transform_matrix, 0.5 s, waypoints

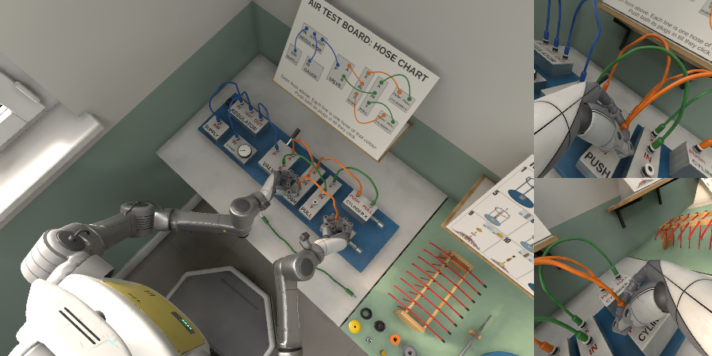R 613 -170 825, 72 45 -53, 50 -86 -5, 0, tips 18 41 121, 20 63 123, 7 48 68, -11 46 60. L 633 -9 807, 55 -69 -48, -77 -64 4, 0, tips 18 -39 122, 19 -63 123, 7 -49 67, -11 -47 60. Base. Camera 329 -218 2036, 20 24 -95, 61 -79 -7
right matrix: 0.483 0.503 0.717 0.613 0.231 -0.863 0.450 -0.170 0.844 -0.051 -0.533 0.825; gripper: 0.000; thumb: 0.018 0.041 0.121; index: 0.020 0.063 0.123; middle: 0.007 0.048 0.068; ring: -0.011 0.046 0.060
left matrix: 0.330 -0.770 0.545 0.633 -0.349 -0.636 -0.688 -0.009 0.877 0.037 -0.479 0.807; gripper: 0.000; thumb: 0.018 -0.039 0.122; index: 0.019 -0.063 0.123; middle: 0.007 -0.049 0.067; ring: -0.011 -0.047 0.060
base: 0.000 0.000 0.000

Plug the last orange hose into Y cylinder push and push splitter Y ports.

right matrix: 0.483 0.497 0.721 0.613 0.228 -0.866 0.445 -0.170 0.845 -0.050 -0.532 0.823; thumb: 0.021 0.066 0.108; index: 0.024 0.038 0.108; ring: -0.011 0.045 0.062
left matrix: 0.330 -0.770 0.546 0.634 -0.343 -0.636 -0.691 -0.009 0.880 0.041 -0.474 0.797; thumb: 0.019 -0.052 0.117; index: 0.021 -0.051 0.117; middle: 0.007 -0.048 0.068
base: -0.001 0.000 0.000
